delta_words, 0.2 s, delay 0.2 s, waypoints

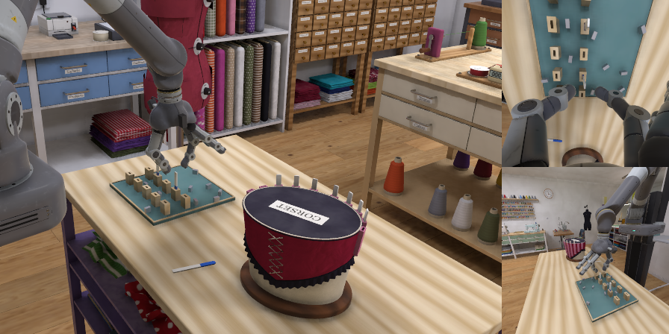R -173 624 1349, 5 100 4, 80 -7 60, 31, tips 0 -28 176, 30 124 157, 0 26 178, -30 125 157. Base. Camera 1520, 2 42 91, 100 -4 0

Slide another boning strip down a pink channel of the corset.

R down 21 tipaway 0 close 16t500508500i500500501m500491500r500500501 B500500500
